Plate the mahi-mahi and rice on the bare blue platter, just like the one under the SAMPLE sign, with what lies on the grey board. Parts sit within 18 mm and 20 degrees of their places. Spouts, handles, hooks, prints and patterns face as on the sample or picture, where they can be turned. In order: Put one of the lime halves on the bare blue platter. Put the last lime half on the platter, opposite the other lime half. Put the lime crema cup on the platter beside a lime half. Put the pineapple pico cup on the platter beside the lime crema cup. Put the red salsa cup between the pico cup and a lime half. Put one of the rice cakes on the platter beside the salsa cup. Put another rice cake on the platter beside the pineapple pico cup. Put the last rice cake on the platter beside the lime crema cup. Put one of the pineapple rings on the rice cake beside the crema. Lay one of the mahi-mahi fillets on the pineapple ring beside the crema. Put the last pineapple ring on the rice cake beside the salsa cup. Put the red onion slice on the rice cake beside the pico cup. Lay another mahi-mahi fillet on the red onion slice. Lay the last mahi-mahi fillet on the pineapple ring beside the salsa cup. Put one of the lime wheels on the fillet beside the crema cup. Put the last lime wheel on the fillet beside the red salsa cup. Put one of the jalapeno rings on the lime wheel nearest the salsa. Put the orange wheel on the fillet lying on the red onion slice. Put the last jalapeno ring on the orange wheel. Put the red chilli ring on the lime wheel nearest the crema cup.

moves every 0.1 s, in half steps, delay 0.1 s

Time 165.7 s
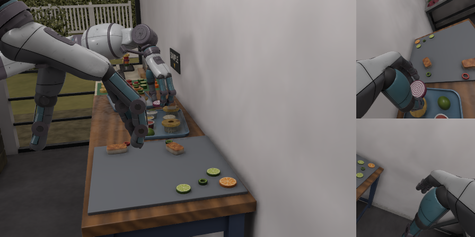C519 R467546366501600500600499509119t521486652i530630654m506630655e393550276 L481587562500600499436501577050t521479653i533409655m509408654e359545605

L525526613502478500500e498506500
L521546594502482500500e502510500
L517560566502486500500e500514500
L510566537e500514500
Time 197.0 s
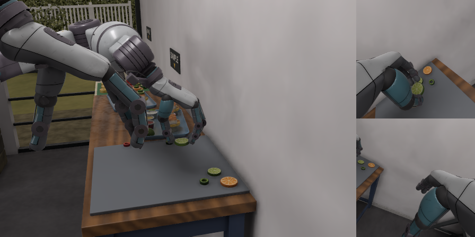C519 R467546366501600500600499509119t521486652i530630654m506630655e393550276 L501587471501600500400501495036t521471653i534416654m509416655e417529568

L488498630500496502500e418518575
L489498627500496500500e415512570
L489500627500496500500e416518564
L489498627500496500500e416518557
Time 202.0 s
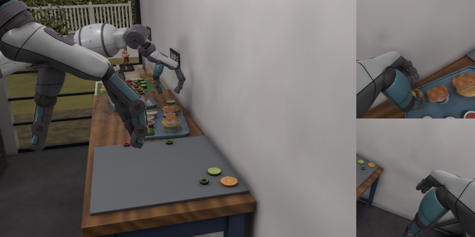C519 R467546366501600500600499509119t521486652i530630654m506630655e393550276 L487587598501600500403501476052t521478653i534406654m509406655e348545607

L529498381498488500500
L529502381498488500500
L527502381498488498500
L529500381500488498500e574480475
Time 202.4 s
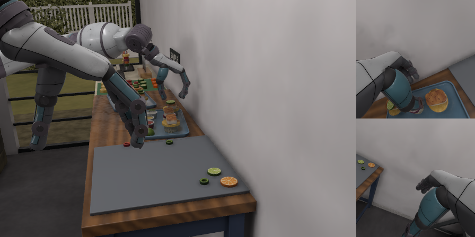C519 R467546366501600500600499509119t521486652i530630654m506630655e393550276 L493587572501600498405500467052t521478653i534406654m509406655e359542605

L529500381500486500500e581474470
L529500381498486500500e584476465
L529502381498488500500e586478461
L530500383498488498500e585480457
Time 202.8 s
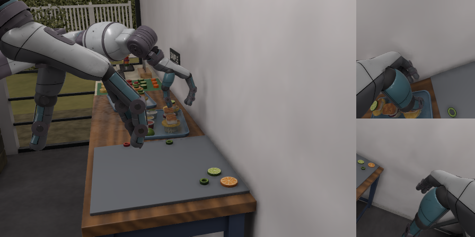C519 R467546366501600500600499509119t521486652i530630654m506630655e393550276 L499587547502600498409501458052t521478653i534406654m509406655e376537599

L529498381500488498500e589482450
L527502381500488500500e593482441
L531498381498488498500e592480435
L529500381498488498500e587482432
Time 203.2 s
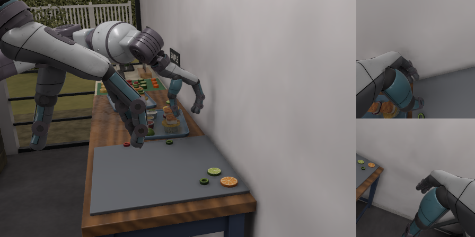C519 R467546366501600500600499509119t521486652i530630654m506630655e393550276 L505587522503600497413501450052t521478653i534406654m509406655e395533588

L532500382500488498500e590488423
L532502382500488498500e588486415
L538512385498488498500e583490412
L546528394498488498500
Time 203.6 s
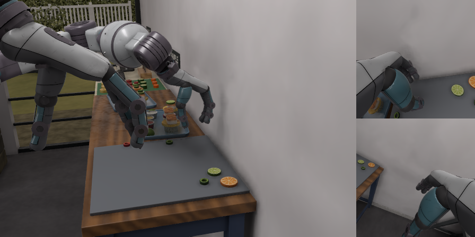C519 R467546366501600500600499509119t521486652i530630654m506630655e393550276 L512587496504600496418501442052t521478653i534406654m509406655e414530572

L548552410500488500500
L541570436500490498500
L531576463500494498500e534532458
L517572484
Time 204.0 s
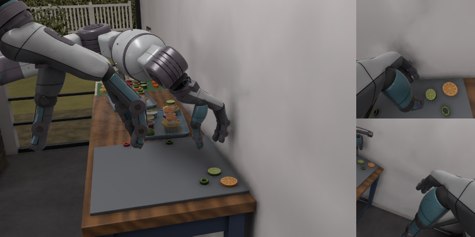C519 R467546365501600500600499509119t521486652i530630654m506630655e393550276 L522597477504600495424500435052t521478653i534406654m509406655e429534554

L509556494
L502542500
L500524500
L500510500
